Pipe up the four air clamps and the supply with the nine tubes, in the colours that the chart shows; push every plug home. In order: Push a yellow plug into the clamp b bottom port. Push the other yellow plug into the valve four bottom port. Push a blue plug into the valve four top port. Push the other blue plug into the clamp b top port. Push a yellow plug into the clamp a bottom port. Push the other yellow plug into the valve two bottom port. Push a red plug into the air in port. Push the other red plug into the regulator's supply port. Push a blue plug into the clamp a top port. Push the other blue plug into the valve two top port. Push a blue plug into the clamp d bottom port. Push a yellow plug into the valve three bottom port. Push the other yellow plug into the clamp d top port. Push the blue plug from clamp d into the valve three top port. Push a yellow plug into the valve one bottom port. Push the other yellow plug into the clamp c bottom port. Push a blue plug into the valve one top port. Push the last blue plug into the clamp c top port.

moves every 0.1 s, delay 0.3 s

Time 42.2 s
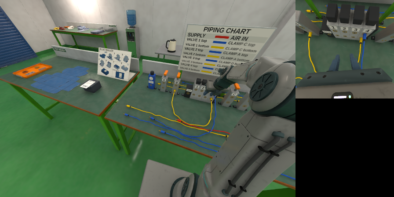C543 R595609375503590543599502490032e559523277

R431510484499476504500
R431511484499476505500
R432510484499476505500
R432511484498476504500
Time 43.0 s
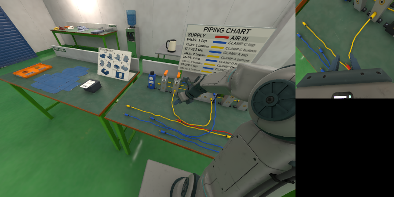C543 R541618363469590530585512552032e550521270

R450527488505479496500
R455528489507481495500
R466523492506485496500
R477515494505490497500
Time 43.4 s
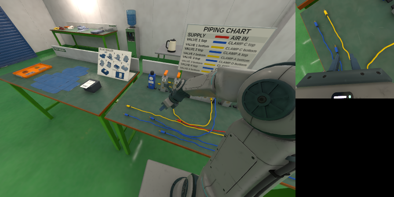C543 R518626357463590522565508575032e549521274

R488507497
hold
hold
hold
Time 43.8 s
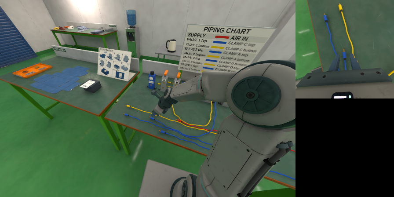C543 R507633355464591522553500585032e548523279

hold
R501510500500500500497
R501521500500500500494
R501530499
R500529499
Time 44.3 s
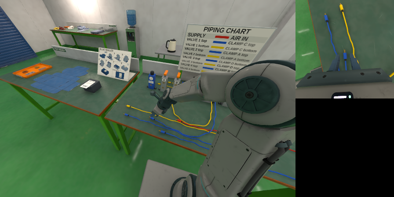C543 R507633355464591522553500585031e548523279

R500522499
R499513500
R499508500
R499505500
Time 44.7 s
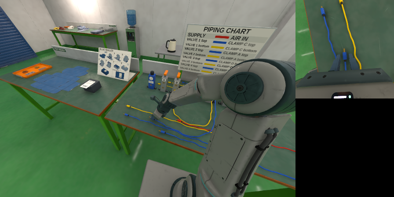C543 R507645355464591522553500585026e551526288

R500503501
hold
R500502500500501500474
hold
